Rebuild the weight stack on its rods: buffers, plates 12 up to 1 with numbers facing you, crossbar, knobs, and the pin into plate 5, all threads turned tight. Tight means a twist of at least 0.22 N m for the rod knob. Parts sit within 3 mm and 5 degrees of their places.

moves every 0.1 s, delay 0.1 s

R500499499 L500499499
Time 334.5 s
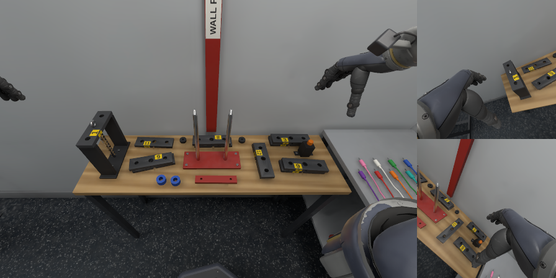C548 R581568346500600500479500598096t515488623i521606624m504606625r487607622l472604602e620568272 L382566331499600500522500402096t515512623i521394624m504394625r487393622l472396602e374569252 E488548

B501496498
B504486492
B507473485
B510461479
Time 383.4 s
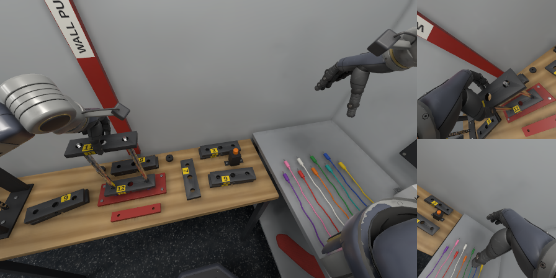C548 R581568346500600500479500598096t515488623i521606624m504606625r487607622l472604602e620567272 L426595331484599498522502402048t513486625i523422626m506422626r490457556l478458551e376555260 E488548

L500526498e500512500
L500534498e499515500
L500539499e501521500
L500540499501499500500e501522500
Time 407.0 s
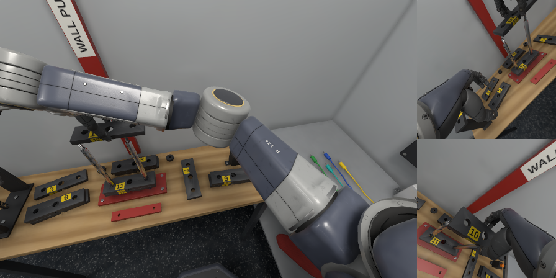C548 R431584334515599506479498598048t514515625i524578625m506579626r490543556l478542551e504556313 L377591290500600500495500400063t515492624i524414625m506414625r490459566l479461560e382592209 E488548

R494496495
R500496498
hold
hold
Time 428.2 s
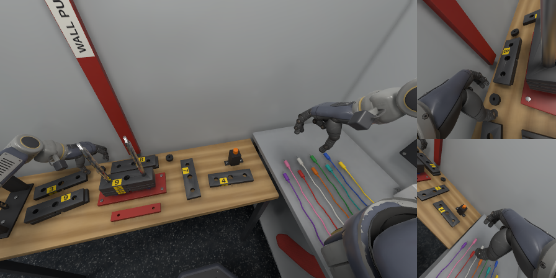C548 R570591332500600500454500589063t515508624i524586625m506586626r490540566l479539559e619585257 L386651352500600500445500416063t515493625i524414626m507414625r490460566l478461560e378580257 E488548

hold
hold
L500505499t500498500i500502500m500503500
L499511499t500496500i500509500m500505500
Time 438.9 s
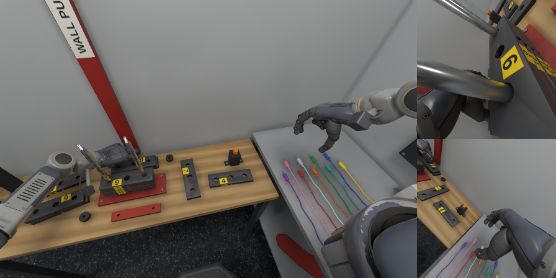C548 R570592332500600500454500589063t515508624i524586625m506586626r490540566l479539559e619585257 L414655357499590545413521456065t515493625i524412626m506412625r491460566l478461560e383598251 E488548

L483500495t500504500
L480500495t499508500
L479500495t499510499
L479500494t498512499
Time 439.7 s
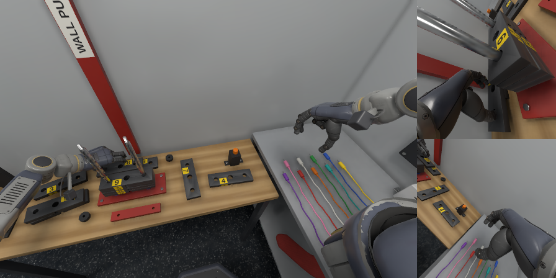C548 R570592332500600500454500589063t515508624i524586625m506586626r490540566l479539559e619585257 L401655354499590545413521456068t515495624i524412626m506412625r491460566l478461560e382598248 E488548

L493498498e499497499
L500494499e499497498
L502488499t499506499e497494499
L501484499t500503499e495492499
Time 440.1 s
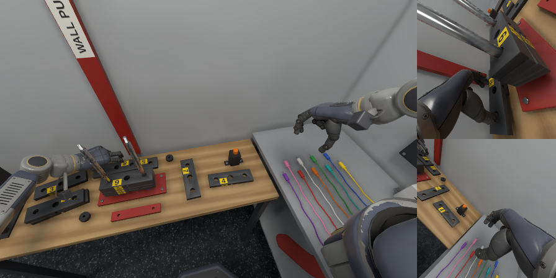C548 R570592332500600500454500589063t515508624i524586625m506586626r490540566l479539559e619585257 L400652354499590545413521456074t514502624i524412626m506412625r491460566l478461560e381596247 E488548

L500489499t501496500e497494500
Lt501493501
hold
hold
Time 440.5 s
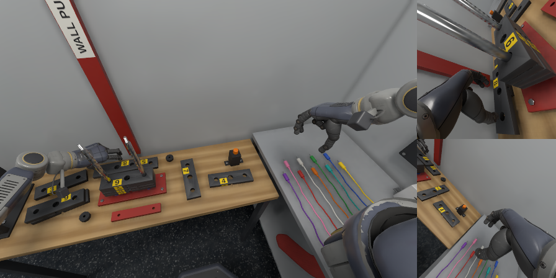C548 R570592332500600500454500589063t515508624i524586625m506586626r490540566l479539559e619585257 L399650354499590544413521456069t515497624i524412626m506412625r491460566l478461560e380595247 E488548

Lt500498500
hold
L499498499
L491495497501500500500
L481491494
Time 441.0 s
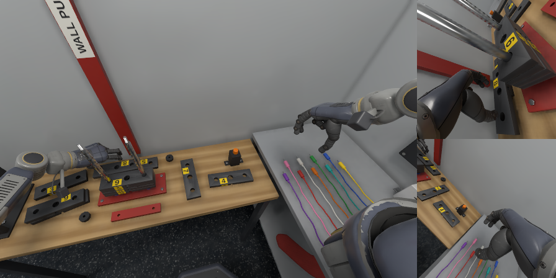C548 R570592332500600500454500589063t515508624i524586625m506586626r490540566l479539559e619585257 L398649353499589545413521456067t515494624i524412626m506412625r491460566l478461560e380595246 E488548

L475485489499498500500
L474480484498495500500e490486486
L485477477496491499500e488482475
L499476470494487498500e488479466
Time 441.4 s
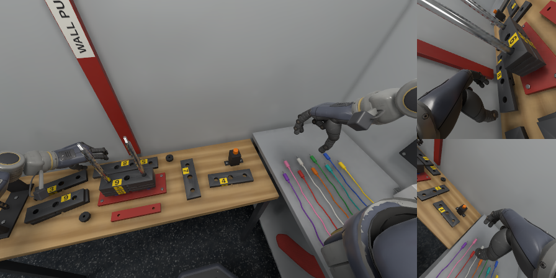C548 R570592332500600500454500589063t515508624i524586625m506586626r490540566l479539559e619585257 L388641346496591542417520448067t515495624i524412626m506412625r491460566l478461560e376589239 E488548

L505473467493485497500e489474462
L506470466493484497500e490467464
L505469466493483496500e493463466
L503469466493483495500e496459468
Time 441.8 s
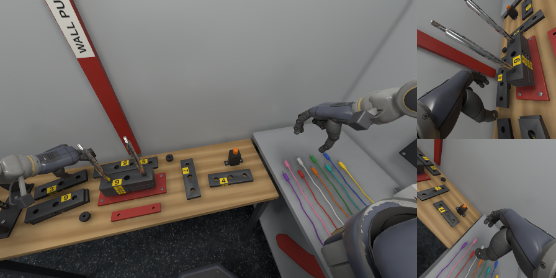C548 R570592332500600500454500589063t515508624i524586625m506586626r490540566l479539559e619585257 L390630333491594532430517430067t515495624i524412626m506412625r491460566l478461560e373579226 E488548

L502468466493483495500e500459470
Re500500500 L502468466492483495500e504458472
L502467467493483494500e508456473
L501467468493484494500e511459473
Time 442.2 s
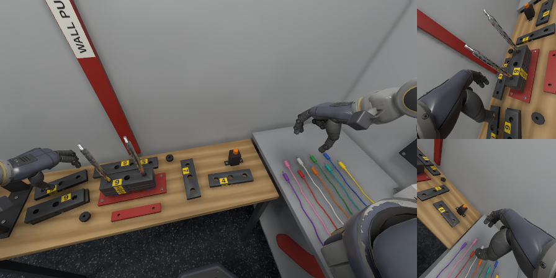C548 R570591332500600500454500589063t515508624i524586625m506586626r490540566l479539559e619585258 L391614316491598518455512411067t515495624i524412626m506412625r491460566l478461560e374555209 E488548

L501467468493484495500
L501467468493483495500e516472473
L501468467493483495500e516489472
L500469468494484495500e514502475
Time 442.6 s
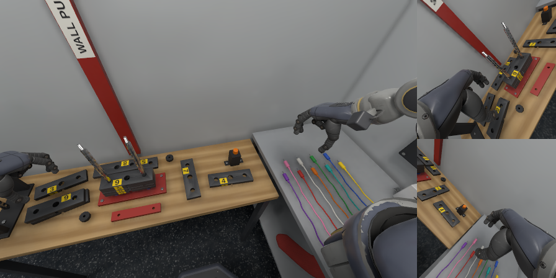C548 R570592333500600500454500589063t515508624i524586625m506586626r490540566l479539559e619585258 L391602303495600507477506403067t515495624i524412626m506412625r491460566l478461560e379545199 E488548

L500475475495488496500e508511481
L500483483496492497500e499528492
L499491491498495498500e496529498
L499497497e497515502
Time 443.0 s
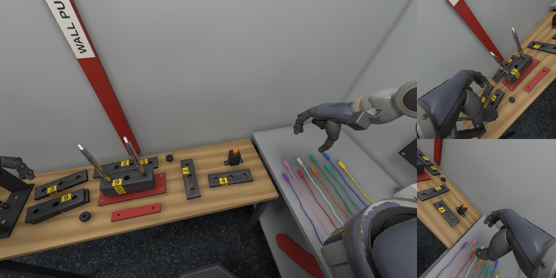C548 R570592333500600500454500589063t515508624i524586625m506586626r490540566l479539559e619585258 L391592293500600500495500400067t515495624i524412626m506412625r491460566l478461560e382553191 E488548

Le499502501
hold
hold
B500501500
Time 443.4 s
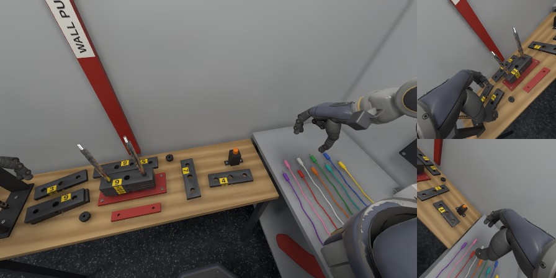C548 R570592333500600500454500589063t515508624i524586625m506586626r490540566l479539559e619585258 L391592293500600500495500400067t515495624i524412626m506412625r491460566l478461560e382553191 E488548

B500509500
B500524500
B500538500
B499546500
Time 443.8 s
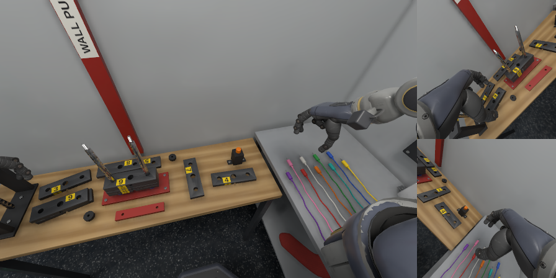C548 R569592332499600500454500589063t515508624i524586625m506586626r490540566l479539559e616585258 L390591293499600500495500400067t515495624i524412626m506412625r491460566l478461560e379554190 E488548

B499545500
B500536500
B500521500
hold
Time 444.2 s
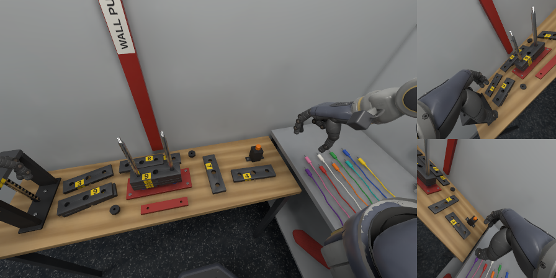C548 R571591333501600500454500589063t515508624i524586625m506586626r490540566l479539559e623585259 L392592294501600500495500400067t515495624i524412626m506412625r491460566l478461560e386554192 E488548

hold
hold
hold
hold
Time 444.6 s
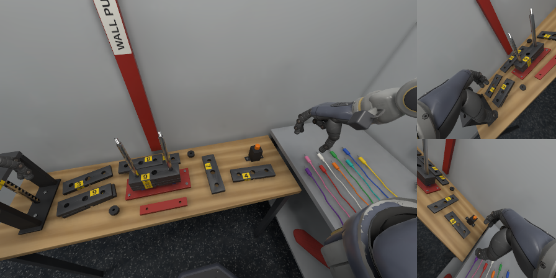C548 R570592333499600500454500589063t515508624i524586625m506586626r490540566l479539559e618585258 L390591293499600500495500400067t515495624i524412626m506412625r491460566l478461560e381553191 E488548

hold
hold
hold
hold
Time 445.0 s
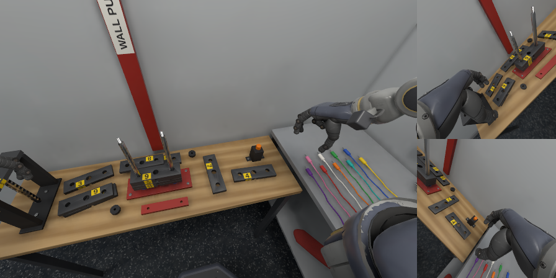C548 R570592333500600500454500589063t515508624i524586625m506586626r490540566l479539559e619585258 L391592293500600500495500400067t515495624i524412626m506412625r491460566l478461560e382553191 E488548

hold
R492504502500502500500t500505500i500495500m500495499
R482511506500504500500
R472518512500506500500t500505500i500495500m500495500
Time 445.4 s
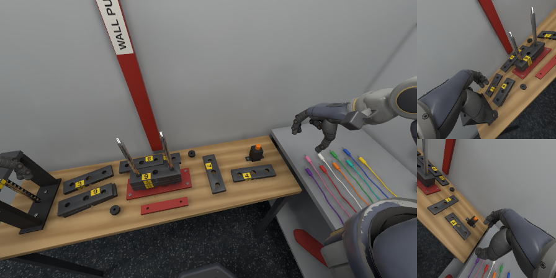C548 R567594334500600500457500590056t515511624i524582625m506582625r490540566l479539559e618586260 L391592293500600500495500400067t515495624i524412626m506412625r491460566l478461560e382553191 E488548

R464523516500508500500t500504500i500495500m500495500
R460526517500509500500t500499500i499500500m500499500
R459527517501509500500t500509499i499495499m500496499r500500499
R459527517501509500500t500503500i500498500m500499500r500500499e485504538
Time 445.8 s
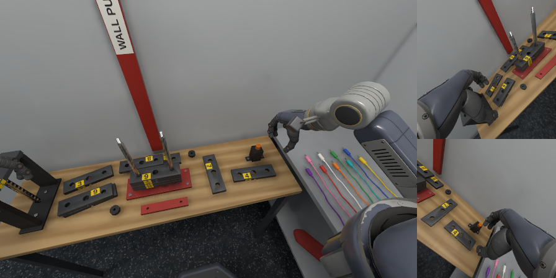C548 R552604341500600499467501595051t515513624i523579625m506579625r490540566l479539559e616587270 L391592293500600500495500400067t515495624i524412626m506412625r491460566l478461560e382553191 E488548

R459527517501510500500t500510499i500494500m500495499l500500499e481504540
R459527517501510500500t500498500i500501500m500500501r500500501l500500501e476507541
R459527517500509500500r500500501l500500501
R459527518500509500500
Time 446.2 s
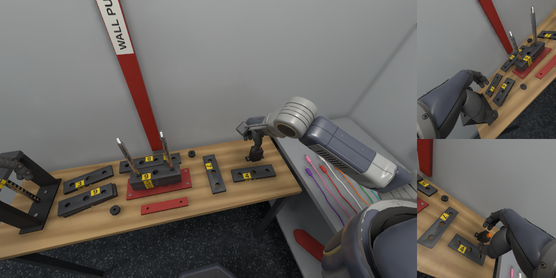C548 R531618350500600499483501599043t515518624i523577625m506577625r490540566l478539560e604591293 L391592293500600500495500400067t515495624i524412626m506412625r491460566l478461560e382553191 E488548

R460526518501509500500m500501500
R460527517501508501500
R459527517501507501500e462508527
R459527517501507500500e460505525
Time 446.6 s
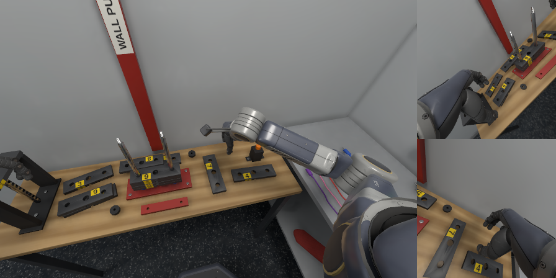C548 R515629357500600500494500600046t515517624i523578625m506578626r490540566l478539560e592595303 L391592293500600500495500400067t515495624i524412626m506412625r491460566l478461560e382553191 E488548

R460526518500506500500e459505521
R460527518500505500500e458506517
R460526518501504500500e458505515
R461525517501503501500e459503512
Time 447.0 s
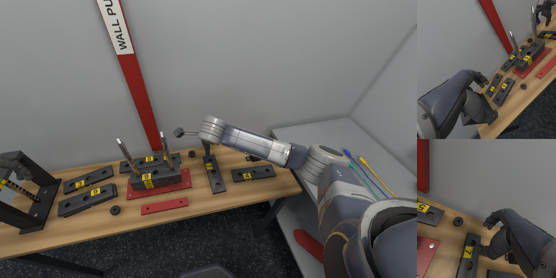C548 R497641366500600499503501600046t515517624i523578625m506578625r490540566l478539560e573597313 L391592293500600500495500400067t515495624i524412626m506412625r491460566l478461560e382553190 E488548

R464524516e461501509
R472519512500501501500
R482512508
R493505504
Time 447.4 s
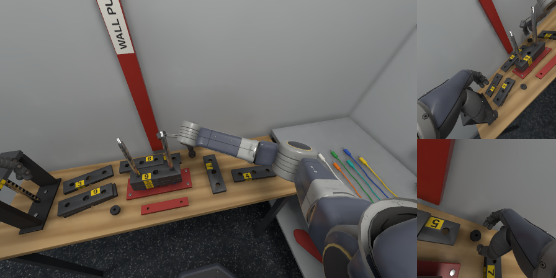C548 R482651372500600500505500600046t515517624i523578625m506578625r490540566l478539560e557598318 L391592293500600500495500400067t515495624i524412626m506412625r491460566l478461560e383553190 E488548

hold
hold
R501499499
hold
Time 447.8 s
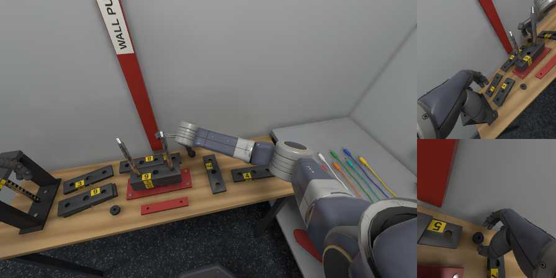C548 R481652373500600500505500600046t515517624i523578625m506578625r490540566l478539560e554598318 L391592293500600500495500400067t515495624i524412626m506412625r491460566l478461560e382553190 E488548

hold
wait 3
R502499500
R503499500
hold
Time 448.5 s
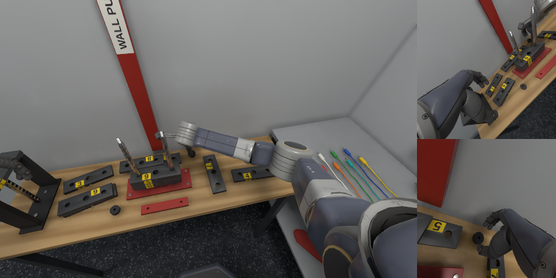C548 R481652373500600500505500600046t515517624i523578625m506578625r490540566l478539560e554598318 L391592293500600500495500400067t515495624i524412626m506412625r491460566l478461560e382553190 E488548

hold
hold
R501505500
R501511500
R501514499
